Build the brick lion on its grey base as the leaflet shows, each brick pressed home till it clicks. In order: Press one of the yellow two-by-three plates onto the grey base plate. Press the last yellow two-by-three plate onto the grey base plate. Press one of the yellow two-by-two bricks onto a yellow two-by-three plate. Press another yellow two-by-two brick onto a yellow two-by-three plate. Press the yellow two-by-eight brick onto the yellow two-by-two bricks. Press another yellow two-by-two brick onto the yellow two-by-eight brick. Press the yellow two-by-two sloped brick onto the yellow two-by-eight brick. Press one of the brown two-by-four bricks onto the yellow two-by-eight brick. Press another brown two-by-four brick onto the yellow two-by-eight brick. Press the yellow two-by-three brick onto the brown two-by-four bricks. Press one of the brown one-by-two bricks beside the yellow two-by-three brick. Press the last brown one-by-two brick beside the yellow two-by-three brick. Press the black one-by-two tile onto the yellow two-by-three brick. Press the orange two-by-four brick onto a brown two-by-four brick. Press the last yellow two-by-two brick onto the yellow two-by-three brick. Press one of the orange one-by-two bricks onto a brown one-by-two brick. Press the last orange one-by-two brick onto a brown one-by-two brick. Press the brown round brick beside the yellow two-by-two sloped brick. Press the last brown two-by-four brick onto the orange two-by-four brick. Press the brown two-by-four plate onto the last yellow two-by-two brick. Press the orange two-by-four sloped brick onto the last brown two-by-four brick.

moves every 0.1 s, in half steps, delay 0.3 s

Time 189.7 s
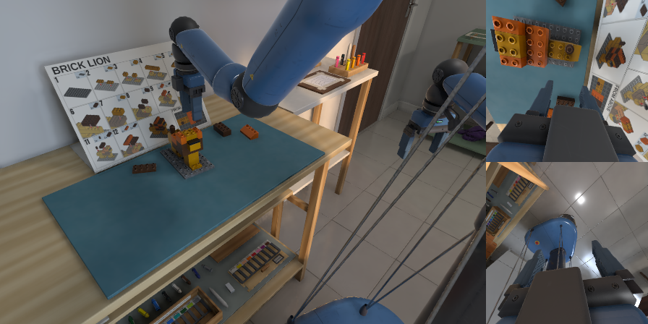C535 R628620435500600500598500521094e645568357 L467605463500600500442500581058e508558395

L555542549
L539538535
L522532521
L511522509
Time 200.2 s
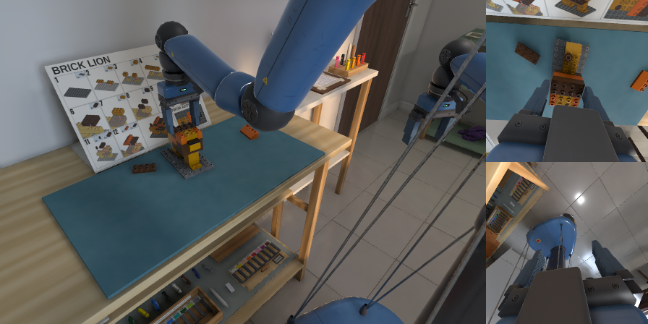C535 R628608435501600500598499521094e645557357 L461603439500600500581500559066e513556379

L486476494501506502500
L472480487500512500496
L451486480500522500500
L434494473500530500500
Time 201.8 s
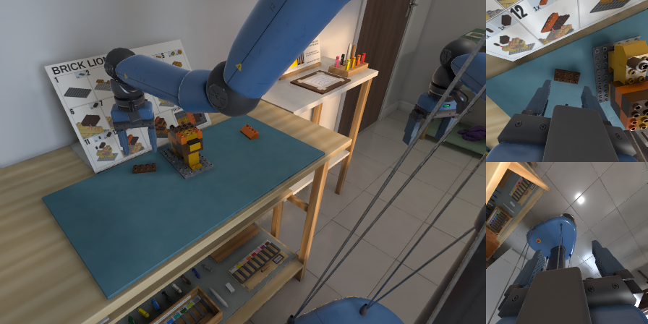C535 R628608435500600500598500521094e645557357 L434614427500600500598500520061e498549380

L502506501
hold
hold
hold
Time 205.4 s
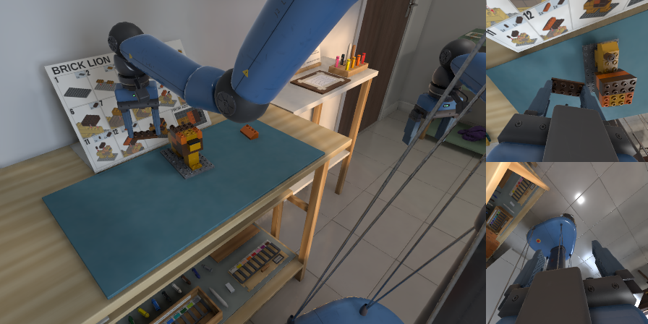C535 R628608435501600500598499521094e645557357 L440600428500600500596500528056e502552379

L567502510499474498500
L554508508499480498500
L535510507500486500500
L520512505500492500500
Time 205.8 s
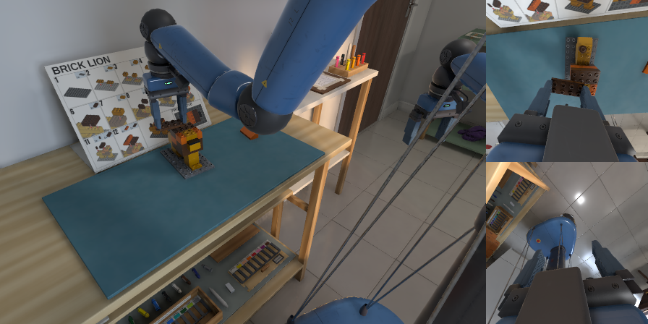C535 R628608435500600500598500521094e645557357 L458595431499600500587501549056e513557376

L507508502
L500506500
hold
hold
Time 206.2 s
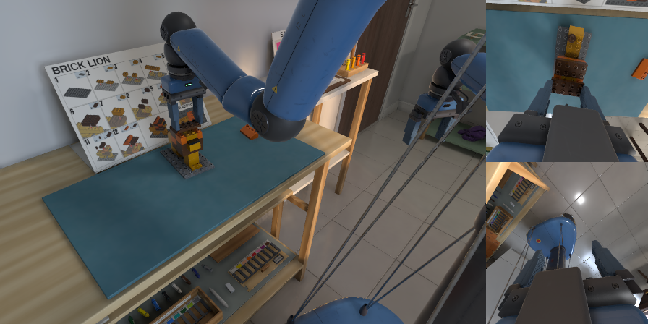C535 R628608435500600500598500521094e645557357 L466597432500600500581500559056e517559374

hold
L502500499
hold
L500500500
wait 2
L500502500
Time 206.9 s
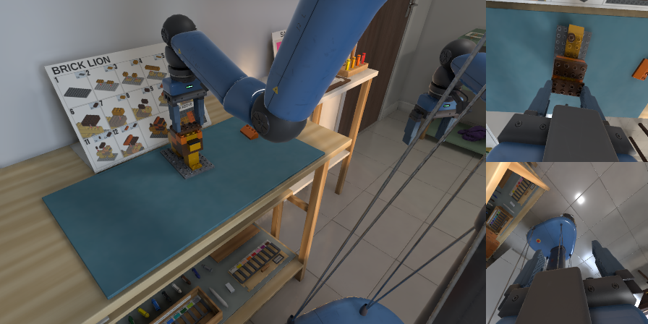C535 R628608435500600500598500521094e645557357 L466598433500600500581500559056e518559374

L500504500
L501506498
L499506498
L500506500
L500508500
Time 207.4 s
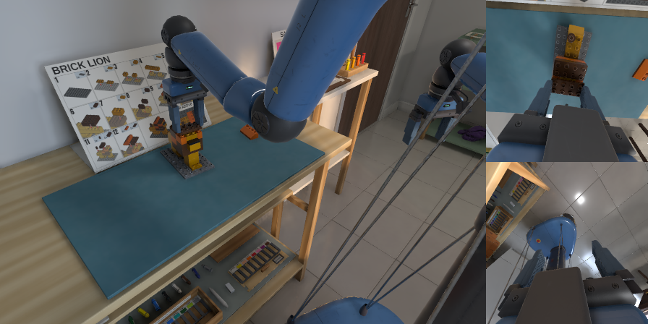C535 R628608435500600500598500521094e645557357 L466599433500600500581500559056e517559374

L502512499
L501516498499500498500
L501524498
L501530496497500497500
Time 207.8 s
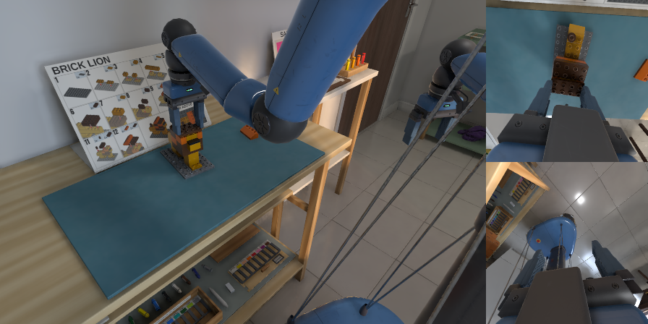C535 R628608435500600500598500521094e645557357 L466600432500600500581500559056e518559374

L503534495
L503538495
L503540495
L502540493495500497500
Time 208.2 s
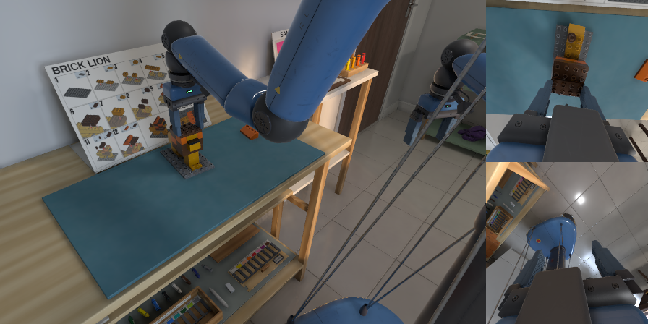C535 R629608435500600500598500521094e645556357 L466601432500600500581500559057e518559374

hold
hold
L501520498498500499500
L500504500499500498510
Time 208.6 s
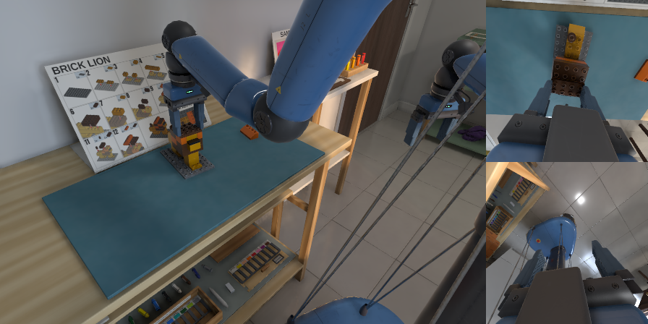C535 R629609435500600500598500521094e645556357 L466601432500600501581500559056e517559374

L500500500499500498509
hold
hold
L502496499
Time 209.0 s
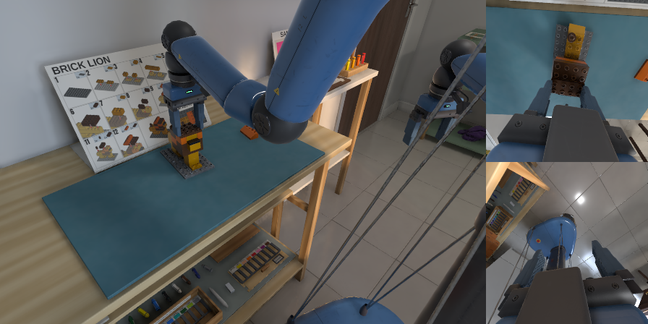C535 R628609435500600500598500521094e645557357 L466601432500600500581500559056e518559374

L500488500
L501484502500498500500
L506480507500494500500
L512480513500488500512
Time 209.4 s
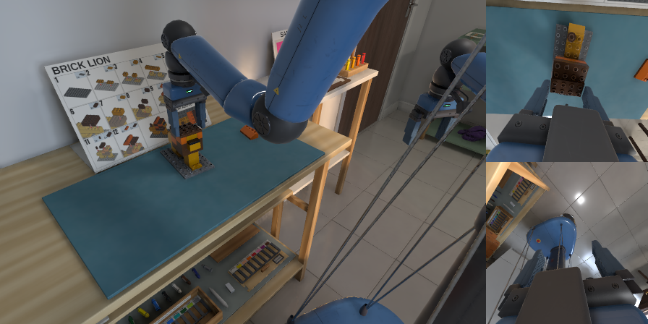C535 R628608435500600500598500521094e645557357 L466600432500600500581500559065e518559374

R500500500 L522482521500478500500
L531488531500470500500
L535494536500466500500
L535498538500464500500
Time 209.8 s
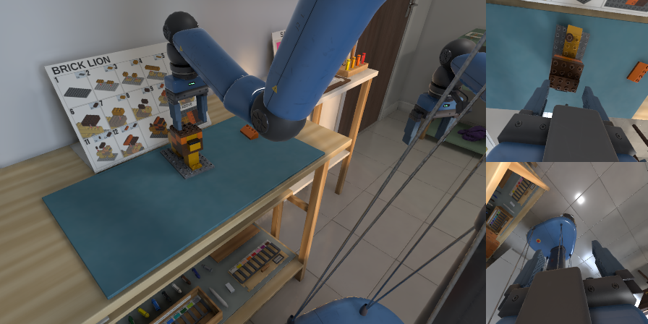C535 R628608435500600500598500521094e645557357 L468596434500600500576500565065e518559375

L536504540500462500500
L538508539500462500500
L537512537500462500500
L537518537500462500500
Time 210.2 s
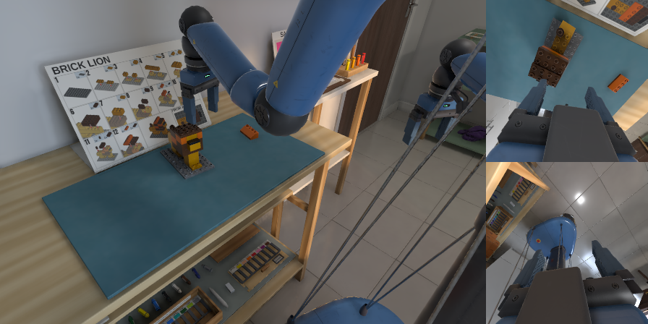C535 R628608435500600500598500521094e645557357 L476595443500600500556500583077e519558378

L537522537500462500500
L536524540502462499500
L535528538502462499500
L537532537500464500500
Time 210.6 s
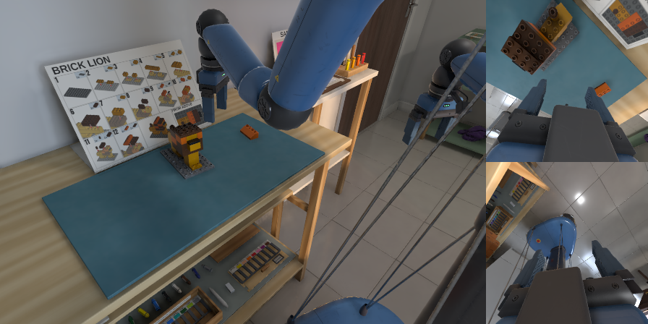C535 R628608435500600500598500521094e645557357 L484598451500600500530501596077e521557382

L538532539500464500500
L536532540502462499500
L535534538502462499500
L537534537500462500500
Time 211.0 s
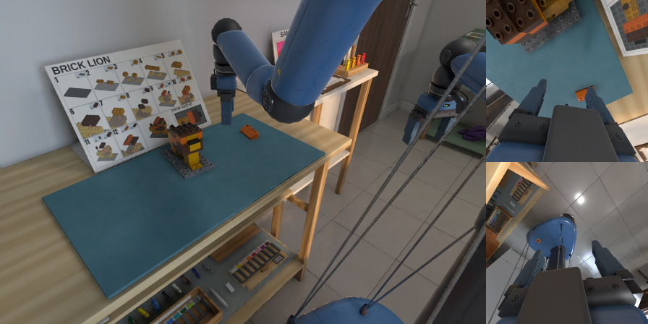C535 R628608435500600500598500521094e645557357 L493605460500600499501501600077e523556386

L537532537500462500500
L535528538502464499500
L532528533502468499500
L528524527500472500500
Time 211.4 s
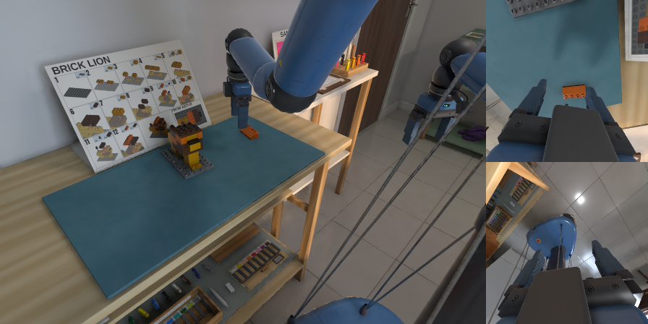C535 R628608435500600500598500521094e645557357 L501613469500600499472501596077e525553392

L520520521500480500500
L512516513502488499500
L505510505502494499500
L502506501
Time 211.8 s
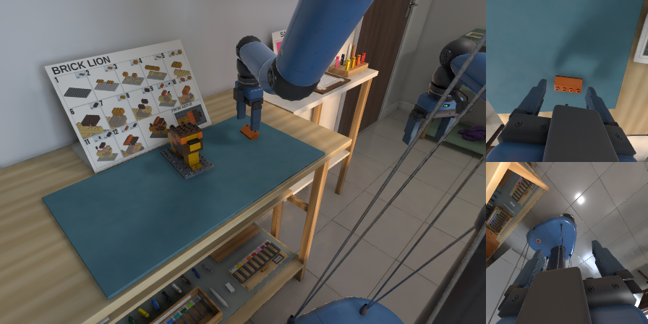C535 R628608435500600500598500521094e645557357 L508619476500600499450501587077e526550398

hold
L500500500
hold
hold
